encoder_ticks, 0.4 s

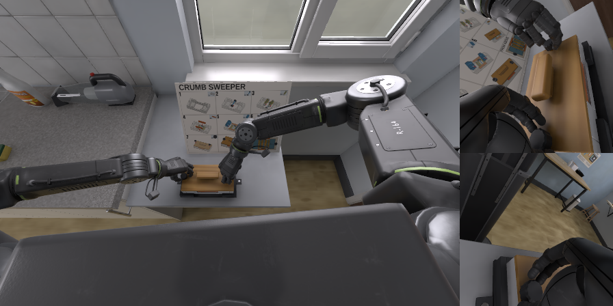R joints 79 29 -117 106 110 -47 -77, 323 -33 74, 1 -1 -100, -73 68 -2, 28, tips 13 20 104, 20 59 105, 5 60 105, -8 34 55, -18 32 49. L joints 65 66 -109 128 40 -30 20, 338 148 74, -1 1 -100, -48 88 1, 28, tips 13 -19 105, 20 -59 105, 5 -59 105, -8 -33 53, -18 -33 49. Torso joints 850. Base. Head -5 62. Camera 118 -6 651, 47 -4 -88, -9 -100 0
2949,2380,720,3252,3304,1514,1172,28,13,20,104,20,59,105,5,60,105,-8,34,55,-18,32,49,2787,2794,805,3508,2504,1702,2280,28,13,-19,105,20,-59,105,5,-59,105,-8,-33,53,-18,-33,49,850,0,0,2048,1991,2752

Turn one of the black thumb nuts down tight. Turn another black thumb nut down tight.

2964,2216,714,3125,3359,1228,759,28,13,20,105,20,59,105,5,60,105,-8,34,55,-18,32,49,2506,2717,1019,3606,2085,1231,2966,28,12,-19,105,20,-60,106,5,-59,106,-8,-33,55,-18,-33,49,850,0,0,2048,1992,2752
